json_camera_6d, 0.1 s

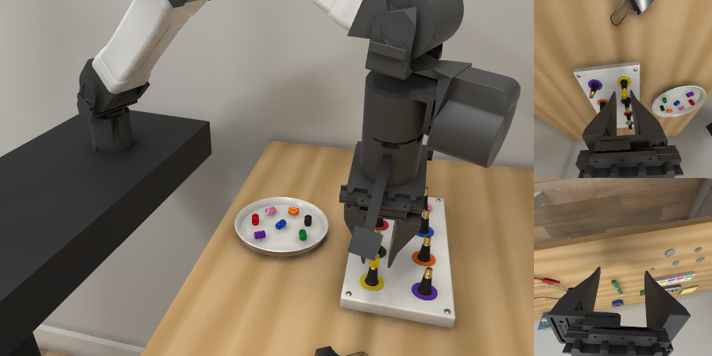R -194 273 162, 43 78 45, 41 -61 67, 75. L 120 84 517, 9 72 69, -96 -13 25, 24. Camera 392, -1 -86 -50
{"right": {"position": [-0.194, 0.273, 0.162], "rotation": [-0.804, 0.101, 0.586, 0.414, -0.613, 0.673], "gripper": 0.075}, "left": {"position": [0.120, 0.084, 0.517], "rotation": [-0.269, 0.684, -0.678, -0.959, -0.125, 0.254], "gripper": 0.024}}

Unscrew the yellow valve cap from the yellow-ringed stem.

{"right": {"position": [-0.195, 0.273, 0.162], "rotation": [-0.804, 0.101, 0.586, 0.414, -0.613, 0.673], "gripper": 0.075}, "left": {"position": [0.117, 0.086, 0.518], "rotation": [-0.611, 0.593, -0.524, -0.774, -0.309, 0.553], "gripper": 0.024}}
